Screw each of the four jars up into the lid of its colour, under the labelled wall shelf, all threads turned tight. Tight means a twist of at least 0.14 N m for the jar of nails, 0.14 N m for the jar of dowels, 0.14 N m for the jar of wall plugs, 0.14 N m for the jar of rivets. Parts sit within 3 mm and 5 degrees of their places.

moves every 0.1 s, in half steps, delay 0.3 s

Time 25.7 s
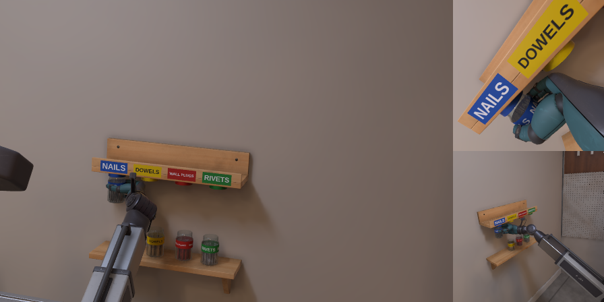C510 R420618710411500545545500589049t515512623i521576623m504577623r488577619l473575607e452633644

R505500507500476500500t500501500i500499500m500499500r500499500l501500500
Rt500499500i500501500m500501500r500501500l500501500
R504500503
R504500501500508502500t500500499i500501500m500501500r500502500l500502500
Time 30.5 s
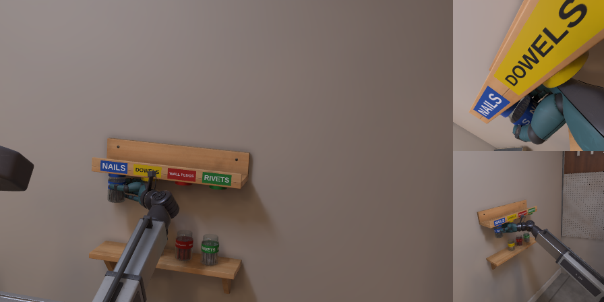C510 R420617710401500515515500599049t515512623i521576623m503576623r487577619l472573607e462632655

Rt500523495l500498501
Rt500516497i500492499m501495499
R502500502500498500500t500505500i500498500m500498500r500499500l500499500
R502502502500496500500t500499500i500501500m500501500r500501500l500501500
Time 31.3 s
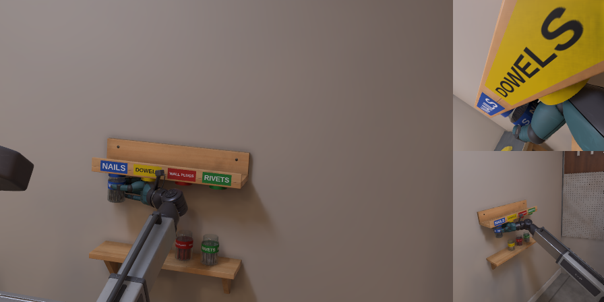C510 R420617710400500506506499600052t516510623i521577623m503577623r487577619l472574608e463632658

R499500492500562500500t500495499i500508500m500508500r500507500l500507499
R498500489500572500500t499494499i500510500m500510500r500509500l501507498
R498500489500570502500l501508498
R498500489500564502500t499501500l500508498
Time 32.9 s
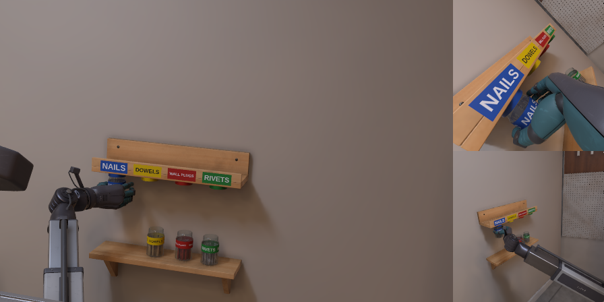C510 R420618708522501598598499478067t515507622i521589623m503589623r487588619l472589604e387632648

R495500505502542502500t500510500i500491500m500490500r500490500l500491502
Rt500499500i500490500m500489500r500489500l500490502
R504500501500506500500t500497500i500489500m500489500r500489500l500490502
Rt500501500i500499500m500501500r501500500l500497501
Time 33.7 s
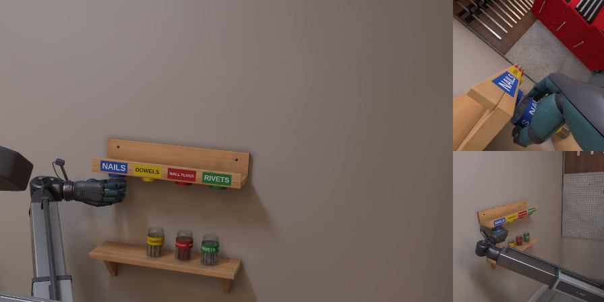C510 R420617708569499572572500431053t515509622i521577623m504577623r487577620l472576607e374631669

R517498497500444502500t501521496m500491499r500496499l500496500
R516500499498436502500
R518500501500434500500
R516500502500434500500t501522495i500490499m501494499
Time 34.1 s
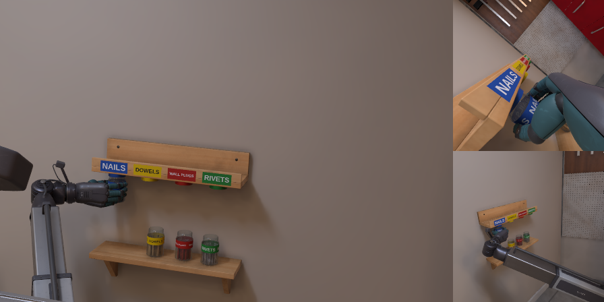C510 R419617708546500589589499454050t515513623i521577623m504578623r488578620l473576607e382632653

R515500504500436500500r500498500
R515500506500434500500
R515502508500434500500
R513500508500438500500
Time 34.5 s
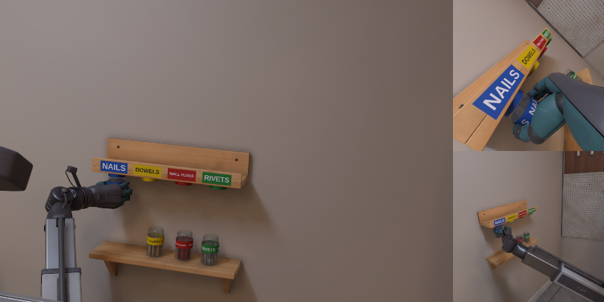C510 R420617709500500600600500500050t515512623i521576623m504577623r488577619l472574607e402633636

R513500508500442500500
R513500510500444500500
R510500512500446500500
R510500512498442500500
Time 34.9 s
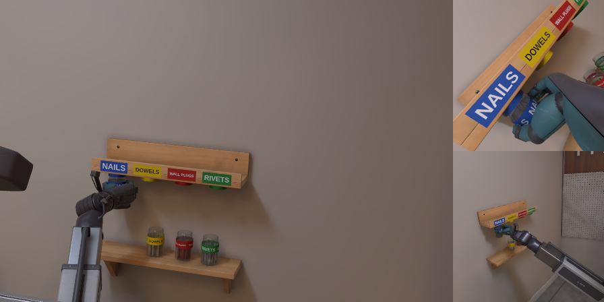C510 R420617709454500589589500546050t516512623i521576623m505577623r488577619l473574607e423634631

R510500514498440500500
R508500513500438500500
R506500513502438502500
R506498513502448502500
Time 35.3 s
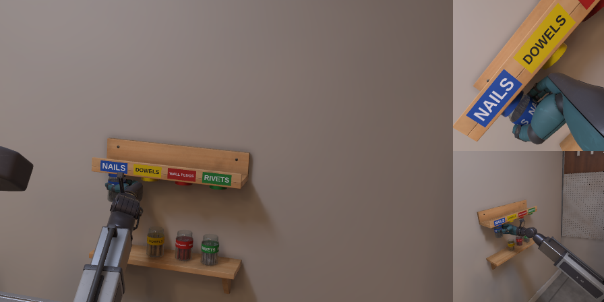C510 R421617710423501563563500577050t516512623i521576623m505577623r488577619l473574607e442633637

R504498511500458500500
R507500505500474500500
hold
hold
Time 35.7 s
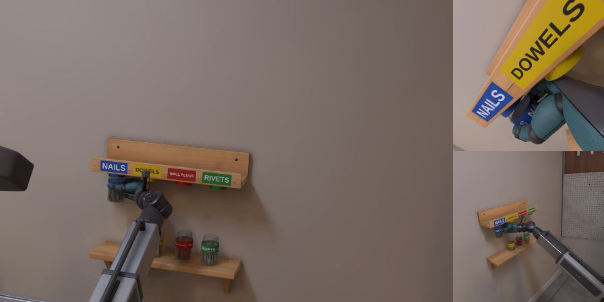C510 R420617710404500529529500596049t515511623i521576623m505576623r487577619l472574607e456632649

R506500501t500519496i500493499m500497499r500498500l501498500
R502502502500500500500t500508499i500497500m500499500r500499500l500499500
Rt500499500i500501500m500501500r500501500l500501500
R506502501
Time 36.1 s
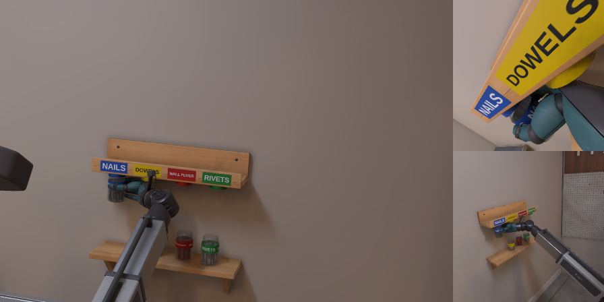C510 R419617711403500522522499597048t515512623i521575623m505575623r487576619l472574607e457632651

R521506495500502502500t500499500i500501500m500501500r500502500l500501500
R536514488500510502500i500501500m500501500l500501500
R544526477498526500500t500499500i500502500m500502500r500503500l500503500
R546536467498542500500t499496499i500506500m500507500r500506500l500505499
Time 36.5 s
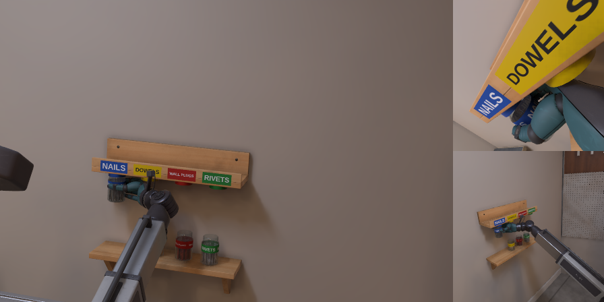C510 R420617710403500523523499597052t516510623i521577623m505577623r487577619l473575607e458633650

R534540465500552500500t499495499i500510500m500510500r500509500l500510498
R525544468500558500500t499493499i500511499m500511500r500511500l500509498
R519544471500560500500t500497499i500508499l500509497
R515544472500560500500l499507498
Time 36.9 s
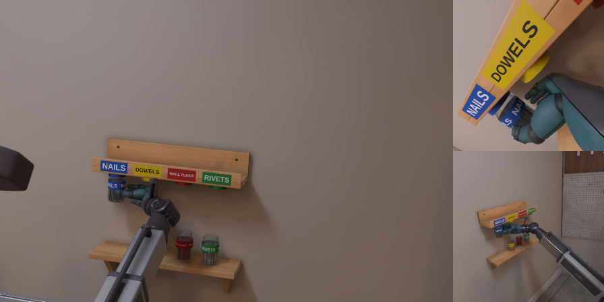C510 R429624706411500545545500589059t516507623i521581623m505581623r487582619l473580607e455640635

R510540477500556500500t500501500
R507538481500552500500t500501500
R509536483500550500500
R510538485500552500500
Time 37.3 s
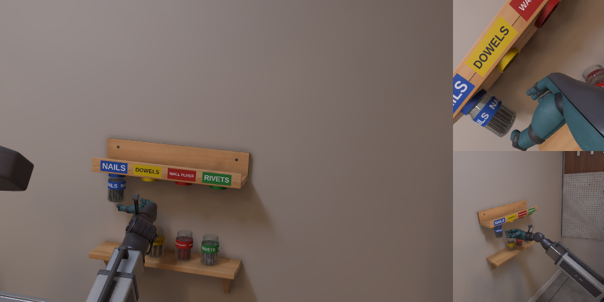C510 R434633701438500578578500562072t515503622i521591623m505590623r487591619l472590604e439649621

R512540490500554500500
R513544492502556500500
R515546494502558500500
R517548497500560500500
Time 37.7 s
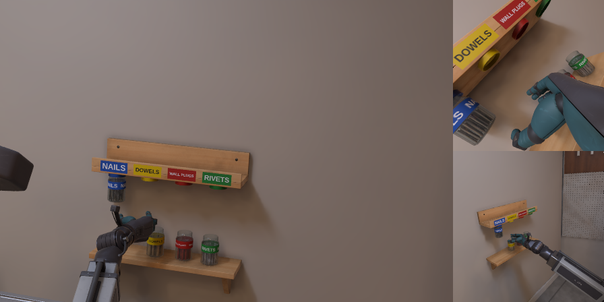C510 R437642697471501596596500529072t515504622i521591622m505590623r487591619l472592603e424656619

R518548499500558500500
R518544503502550500500
R515536504502540500500
R513528506500530502500
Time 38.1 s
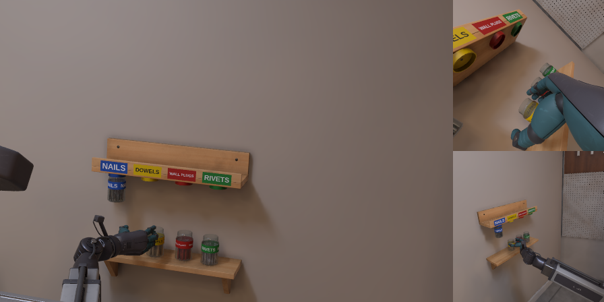C510 R442652696513500599599499487072t515504622i521591622m505590623r487591619l472592603e411664628

R511520506498520502500
R506510503500510500500
hold
hold
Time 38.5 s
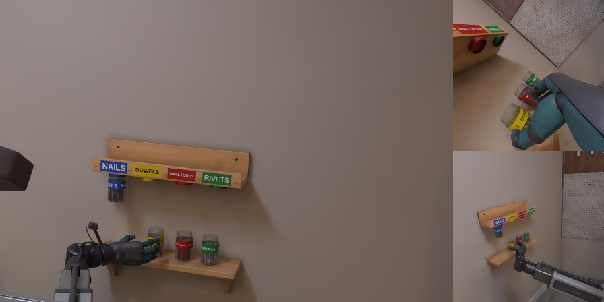C510 R446659696538500592592500462072t515504622i521591622m505590623r487591619l472592603e406669638

R510500516
R515500531
R521502544
R523504548
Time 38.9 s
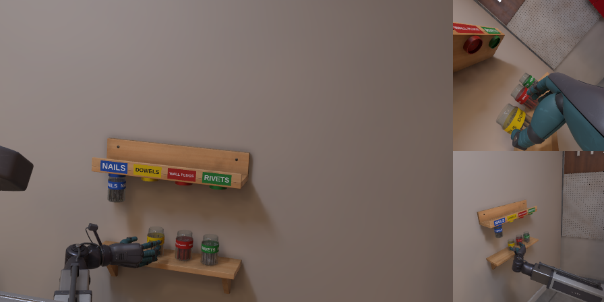C510 R446659696541499591591500459072t515504622i521591622m505590623r487591619l472592603e406669639

R521504544
R517504533t500501500i500498500m499499500r500498500l500499501
R512502524t500504501i500495501m499495500r500495500l500496502
R509502518t500508500i500492500m500492499r500492500l500493502
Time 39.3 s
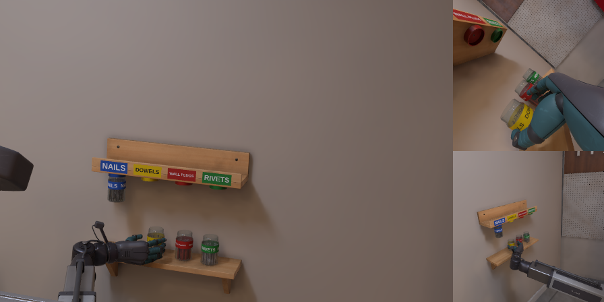C510 R451660706541499591591500459072t515504622i521591622m505590623r487591619l472592603e410669648

Rt500510500i500490500m500489500r500490500l500491503
Rt500509500i500489500m500489500r500489500l501490502
Rt500507500i500489500m500489500r500489500
Rt500498500i500498500m500500499r500494500l500494501
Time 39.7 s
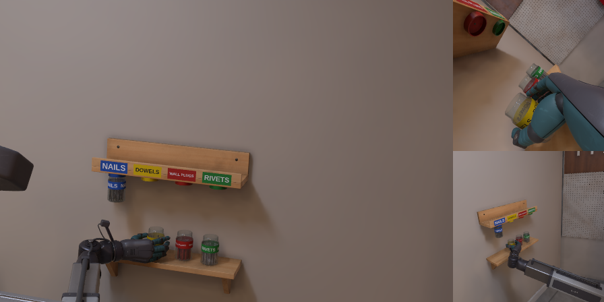C510 R453660710541499591591500459060t515509622i521584623m504585623r487585619l472586605e411670652

Rt500508499i500497500m500501499r500499500
Rt501518497i499495499m500500499r500499500
Rt501521496i499493499m500496499
Ri500487499m500492500
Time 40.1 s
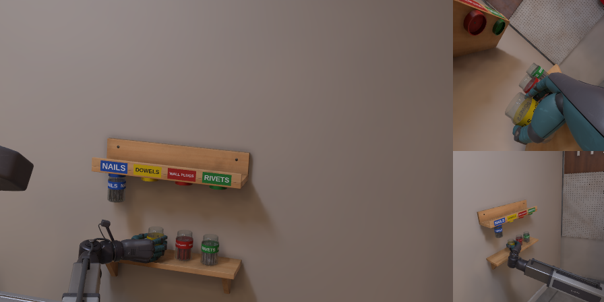C510 R453660710541499591591500459053t515509622i521577623m504578623r487576620l473577607e411670652

R502496500t499519496i500485499m500490499l500496500
R500484500498502502500r501496499
R498466498500506500500
R491448491500514500500m501492498
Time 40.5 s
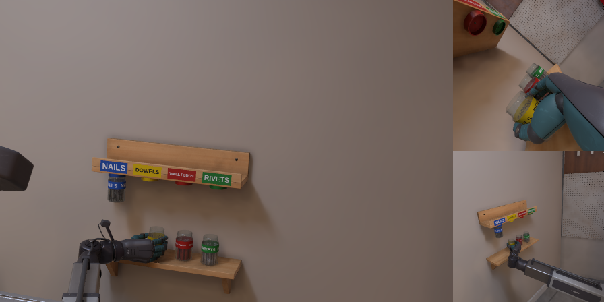C510 R453660710541499591591500459050t517514622i521579623m504579623r487578620l472576607e411669652

R484436483500522500500
R481432481500528500500
R483436481500530500500
R482442483500528500500t498520496r500498500
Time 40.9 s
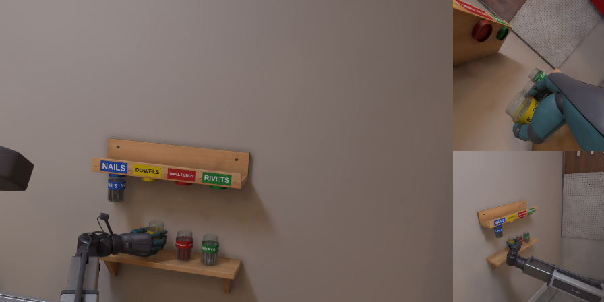C510 R451652709547500588588500453049t517513623i521578623m504577623r488577619l472574607e406660655

R486450486502522500500
R491462491502516500500
R495474493500512500500
R499486496
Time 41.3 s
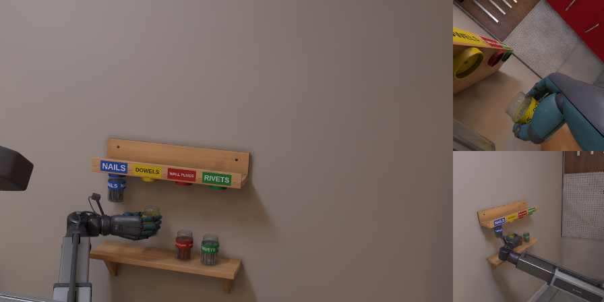C510 R448638704564500577577500436049t516513623i521578623m504577623r488577620l472574607e399649661

hold
Rt497520496l501499501
hold
hold
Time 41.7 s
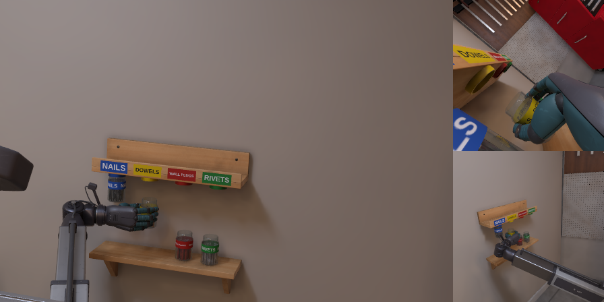C510 R446634702569500572572500431049t516513623i521578623m504577623r487577620l472574607e397646663

hold
R504500501t499520496i500488499l501500500
hold
hold
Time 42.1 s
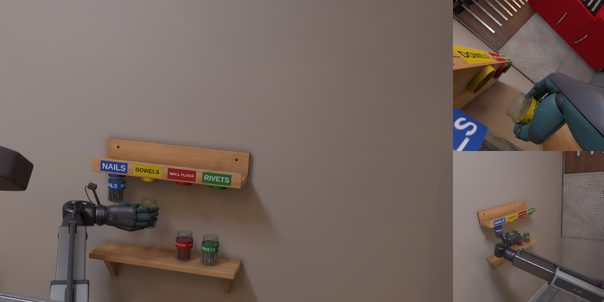C510 R446634702569500572572500431050t514513623i521577623m504577623r487578620l473574608e397646663

R504500503
Rt500520495l499499500
hold
R502492500
R502476500l500496500
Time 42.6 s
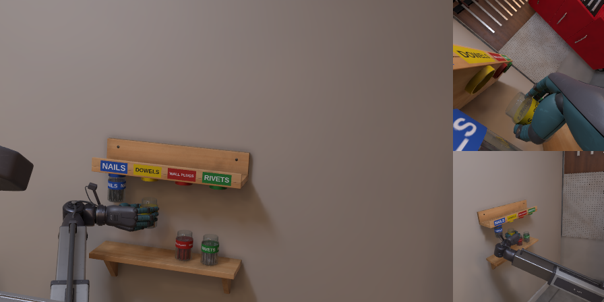C510 R447634703569500572572500431050t514513623i521577623m504577623r487578620l473575608e398646663

R502462502
R502452502
R502452502
R502458500l500499500
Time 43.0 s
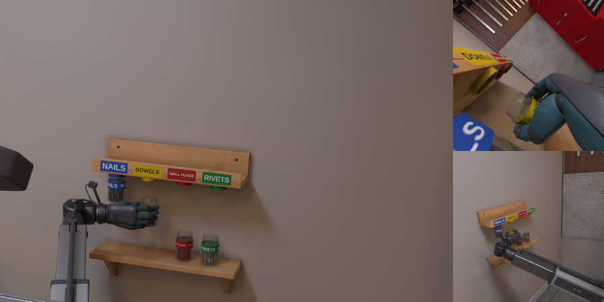C510 R446630703569500572572500431050t515513623i521577623m504578623r487578620l472574607e398642663

R502468500
R502478500
R504484501
R504488501
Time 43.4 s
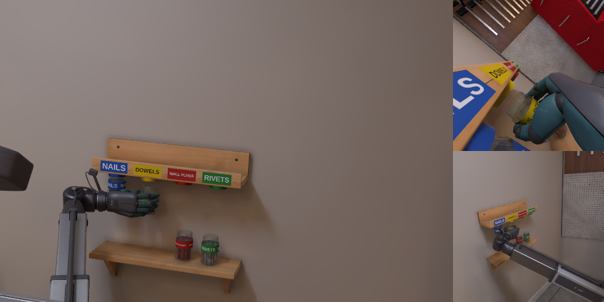C510 R446621703569500572572500431050t515513623i521577623m504578623r487578620l472574607e397634664

R504492501
R502496500
R502496500
hold
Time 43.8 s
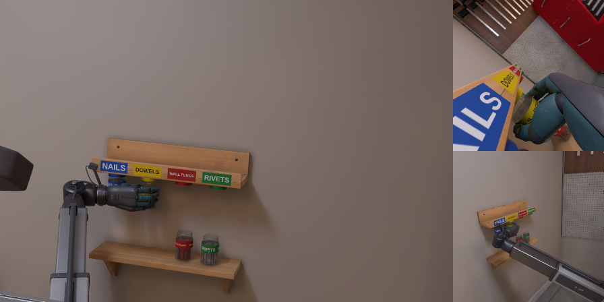C510 R446618703569500572572500431050t515513623i521577623m504578623r487578620l472574607e397632664

R504498499500494498500
R506500499500480498500t501520495l500497501
R508500499502466500500
R512500498502452500500
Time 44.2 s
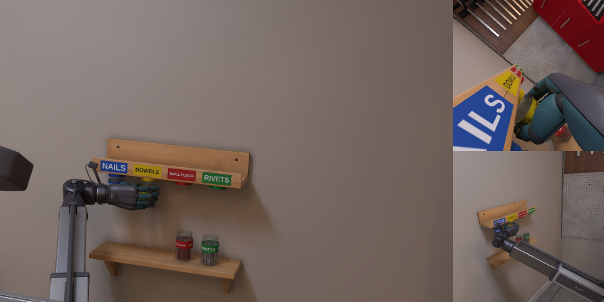C510 R446617703569500572572499431050t514513622i521578623m504578623r487578620l472575607e397632663

R514500498500444500500t502520495l500498500
R514502500500440500500l500499500
R516502501500436500500
R516502502500434500500
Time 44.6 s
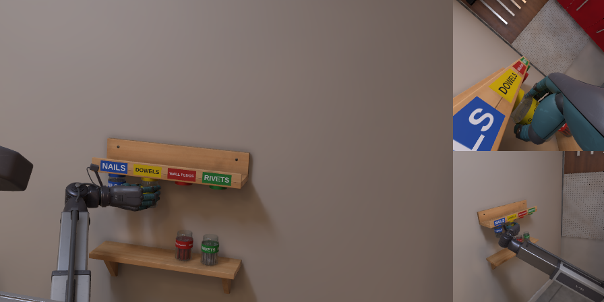C510 R447617703546500589589499454049t514513623i521577623m504578623r487578620l472575608e406632647

R515504504500434500500
R515504504500436500500
R513504506500438502500
R513504506500442502500
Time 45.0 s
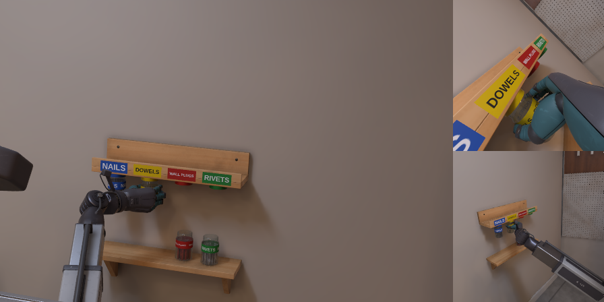C510 R447617703501501600600499499049t515513623i522577623m504577623r488578620l473575608e424634631

R513504508500444502500
R513506508500444502500
R513506510500442500500
R512506512500440500500
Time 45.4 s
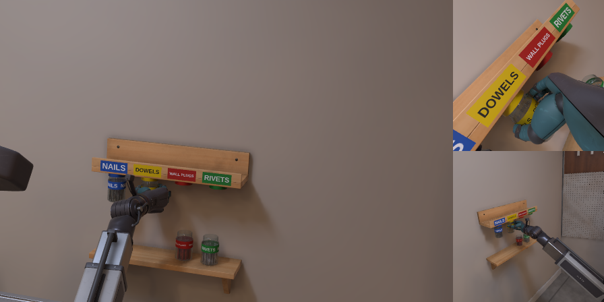C510 R447617703457501590590499543049t516513623i522577623m505577623r488578620l473575608e444634626

R510506512500438502500
R510506514500438502500
R508506513498440500500
R506504511498450500500
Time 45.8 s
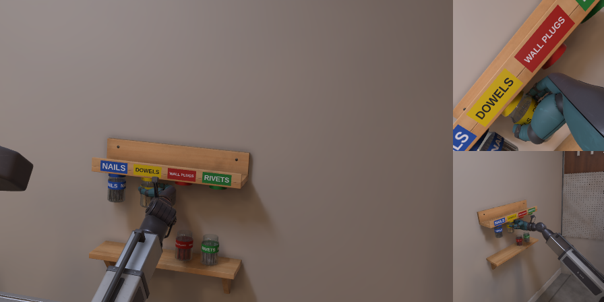C510 R447617704424500565564499576050t517512623i522577623m505577623r488577620l473575608e464634632

R507504509500462500500
R505506507500478500500
R505506505
hold
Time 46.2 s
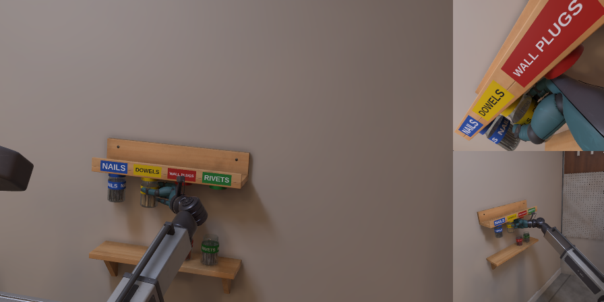C510 R447617704405500531531499595050t517512623i522577623m505577623r488577620l473575608e479633644

Rt498520495l499500500
Rt498516497i499490499m499494499r500498500
R506504503498498500500t499506499i500496500m500498500r500499500
R504502503t500499500i500501500m500501500r500501500l501500500
R504502503498498502500l500501500
R504502503498500502500i500501500m500501500r500501500
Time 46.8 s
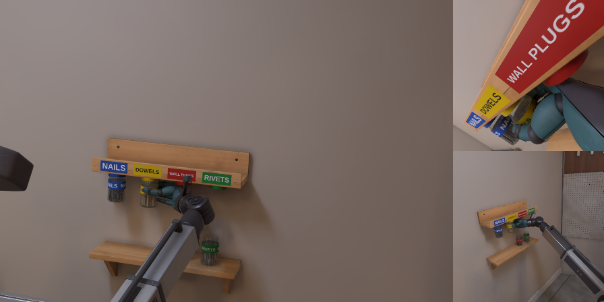C510 R447617704403500524524498597050t517512623i522577623m504577623r488577620l472575608e481633645

R504504501498516500500t500500499i500501500m500501500r500502500l500502500
R502506498498534500500t500498500i500503500m500503500r500503500l500503500
R499506494498554500500t499496499i500506499m500506500r500507500l500508498
R497504493500566500500t497493499i499510499m500509500r500509500l500508498
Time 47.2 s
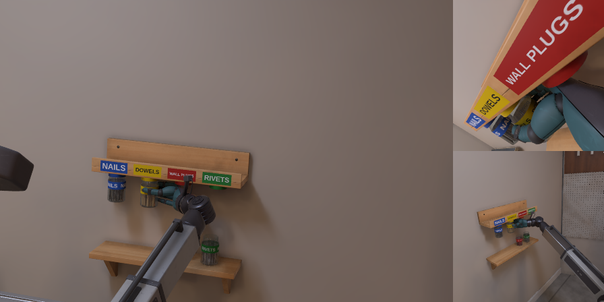C510 R448617705403500525525499597054t517510623i522579623m505579623r488578620l473576608e479633644

R495502491500568500500l500508498
R495500493500564500500t498498499i499504500l499507498
R493500493500560500500t499503500m499501500
R493500495500558500500t500504500
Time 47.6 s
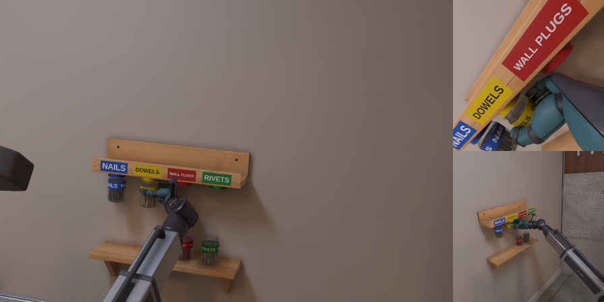C510 R448618704421500562562500579067t516504622i522587623m505586623r488586620l473584606e461635630

R492500497500556500500t500504500i500499500
R492498497502558500500
R492500499502562500500
R492500499500566502500
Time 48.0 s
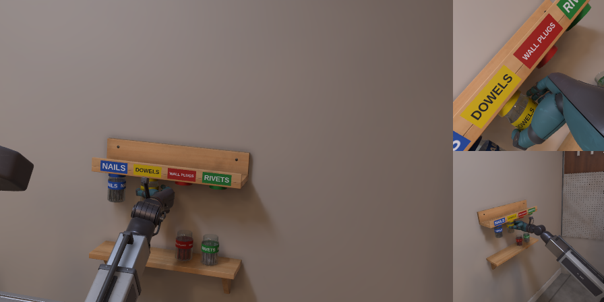C510 R448619704455501589589500545068t515506622i521589623m504588623r488589620l472589604e441635626

R490498500500574502500
R489498502502582500500
R487498504502582500500
R489500506502578500500t500499500i500498500m500499500l500499500
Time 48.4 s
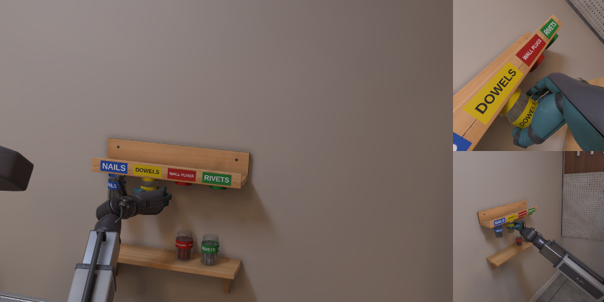C510 R448619703499501600600500501066t515507622i521588623m504588623r488589620l472589604e419635634

R491500507500568500500t500503500i500494500m500496500r500497500l500496501
R493500507500554500500t500507500i500491500m500492500r500493500l500493502
R497500504500534500500t500510500i500489500m500490500r500490500
Ri500489500m500489500r500489500l500494502
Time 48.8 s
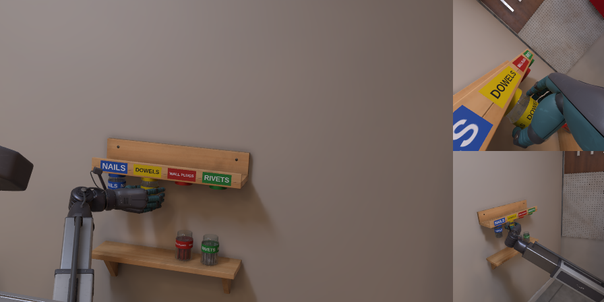C510 R447618703553500585585499447065t515507622i521587623m504588623r488589620l472589604e401633656

Rt500496500i500495500m500489500r500489500l500493501
Rt501503500i500498500m500501500r500495500l500493501
R504502503500488500500t501513499i500496500m500501499
R506502501500470500500t502523497i500493499m500500499r500498499
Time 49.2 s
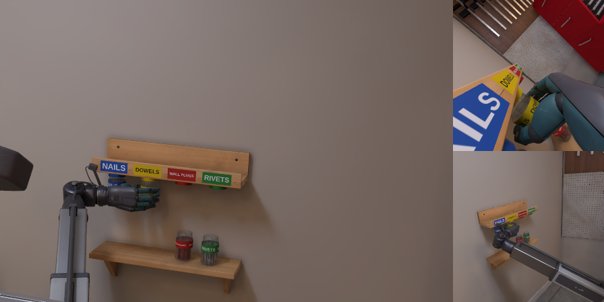C510 R446618703569500572572499431051t515511622i521577623m504577623r488578620l472581607e398633664

R512500500500448502500t501520497i499491499m500496499
R516500499500430502500t501522496i499486499m501492499l500498500
R520502499500418502500r500497499l501496501
R520504503500414500500
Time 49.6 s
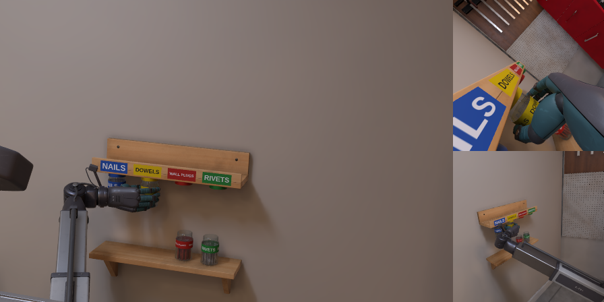C510 R446618703557500582582499443050t515512623i521577623m504578623r488577620l472576607e402633653

R517502505500418500500t501522495i500488498m500494499r500498500
R515502506500428500500l500499500
R513502506500436502500l499501500
R513502508500440502500
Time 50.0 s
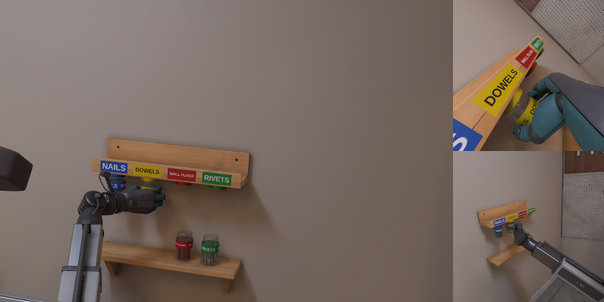C510 R447618703501500600600499499050t516511623i521576623m505576623r488577619l473574608e424635631

R513500508500444500500
R513500508500444500500
R513502510500440500500
R512502514500434500500
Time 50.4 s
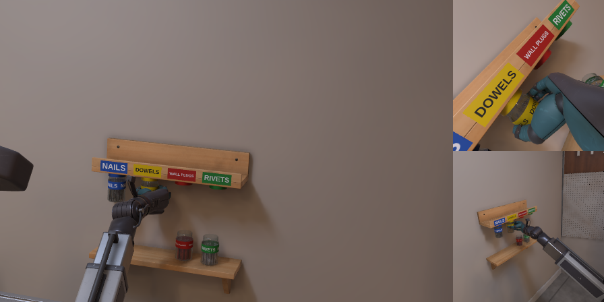C510 R447618704456500590590500544050t516512623i522576623m504577623r487577619l472575608e445635626

R510500514500428500500
R510500516500422500500
R508498515500422500500
R508498513500434500500
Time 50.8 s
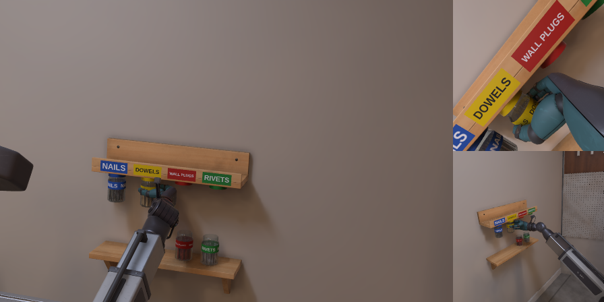C510 R447618704421500561561500579050t516512623i522576623m504577623r487577619l472575608e467634633

R506500511500452500500t500516497i499492499m500496499
R507500507500472500500t500504500i500498500m500499500r500499500
R505500505500488500500t500499500i501500500m500501500r500501500
Ri500501500l500501500
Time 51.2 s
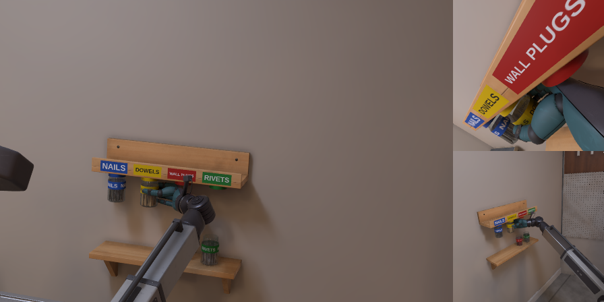C510 R447618705401500515515500599050t515512623i521576623m504577623r487577620l472575608e485632651

R506500501500502500500t501500500i500501500m500501500r500502500l500502500
R504500499500520500500t500500499i500501500m500501500
R501500496500542500500t500497499i500503500m500504500r500504500l500504499
R499502492500562500500t500496499i500508500m500508500r500508500l500508498
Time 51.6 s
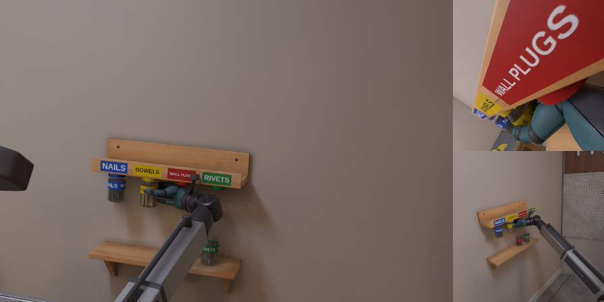C510 R447618705400500507507500600053t515509623i521577623m504578623r487578620l472575608e486632653

R498502489500574500500t500495499i500509500m500509500r500509500l501508498
R496502489500576500500t500497499i500507500l500508498
R496502489500576502500t500501500l500506498
R493500491500570502500t500503500
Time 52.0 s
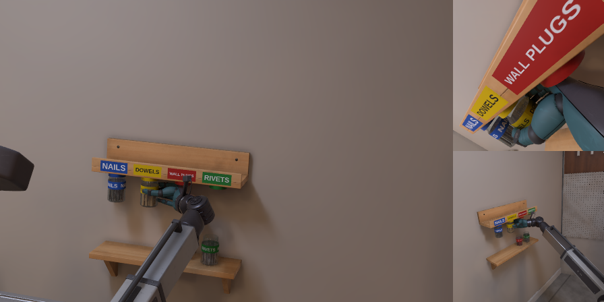C510 R448618705408500540540500592063t515505622i521583623m504583623r487584620l472582606e472634637

R491498493500562500500
R493498495500558500500t500502500
R492500497500558500500
R492500499500560500500
